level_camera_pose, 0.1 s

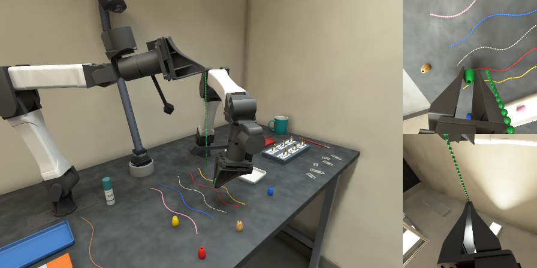R -2 44 569, 98 -21 -3, 2 -5 100, 3. L 38 380 564, -14 99 -5, -13 3 99, 19. Camera 476, -1 36 93, 100 2 0
R499511392598479497502495600003 L509595391486599495487503599019

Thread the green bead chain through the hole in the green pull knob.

R499511392598479497502495600002 L504597394485599497489501599018
